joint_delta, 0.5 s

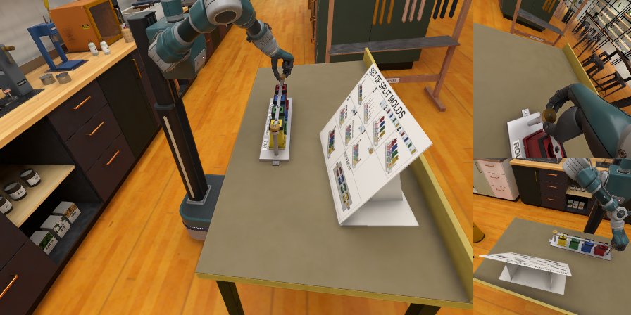R joints 123 22 -127 121 65 -32 69, 446 74 985, 0 0 -100, 68 74 0, 23, tips 14 28 124, 24 66 125, 6 66 125, -10 43 56, -22 42 51. Torso joints 690. Base. Camera 592 -1074 1481, -27 73 -62, 96 23 -14

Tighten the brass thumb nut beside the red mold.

R478480544520447352696485t509534485i497484495m499485493r500500500l501500500 B500500500
